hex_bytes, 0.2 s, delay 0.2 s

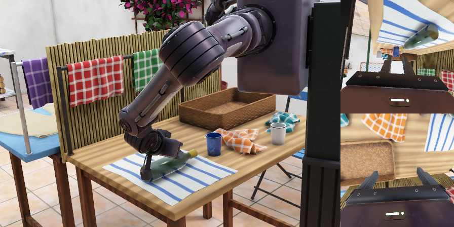R 143 305 1611, -17 99 1, -71 -12 -70, 110. L -13 452 1065, 37 55 75, -88 -5 47, 30. Camera 583, -2 29 96, 100 5 0

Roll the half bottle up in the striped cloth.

8008008008008008000008587E483687F96F865B99
